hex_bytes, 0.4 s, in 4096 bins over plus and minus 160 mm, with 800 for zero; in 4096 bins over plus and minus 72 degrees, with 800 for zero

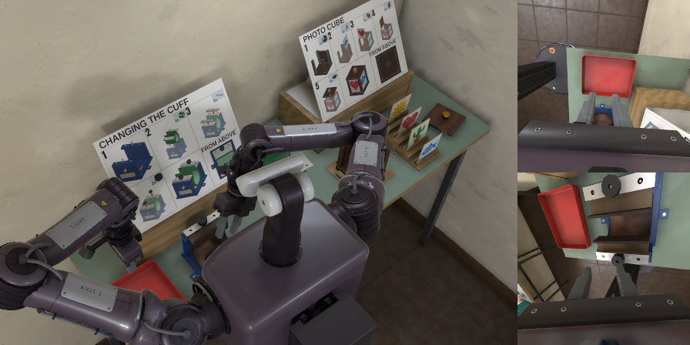R -59 1357 917, -25 89 -38, 74 43 52, 39. L -296 1287 773, 0 100 0, -63 0 77, 26. Base. Camera 1572, 2 77 64, 100 -2 0

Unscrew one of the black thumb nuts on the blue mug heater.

73D7338AB6CB80D6E6A46800800800800800800C3E800800800
